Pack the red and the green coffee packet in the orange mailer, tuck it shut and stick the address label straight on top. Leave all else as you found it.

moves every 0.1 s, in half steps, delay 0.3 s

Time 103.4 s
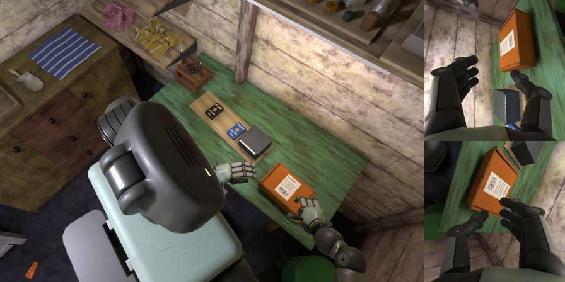C564 R582749299499582558514443581020t500480645i523518646m500518647r477518646e570685184 L534756332595530502471594482059t500540645i523462647m500462647r477462646e420703381

hold
hold
hold
hold
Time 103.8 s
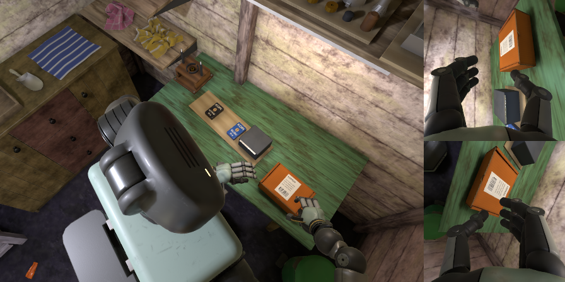C564 R582749299499582558514443581020t500480645i523518646m500518647r477518646e570685184 L534756332595530502471594482059t500540645i523462647m500462647r477462646e420703381

hold
hold
hold
hold
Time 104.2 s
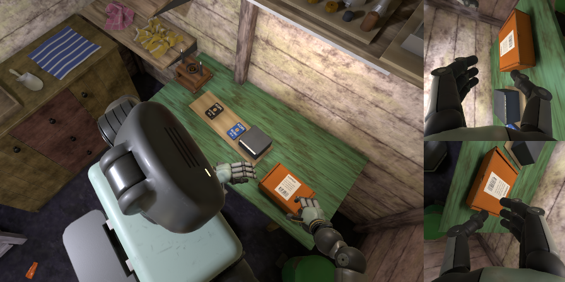C564 R582749299499582558514443581020t500480645i523518646m500518647r477518646e570685184 L534756332595530502471594482059t500540645i523462647m500462647r477462646e420703381

done
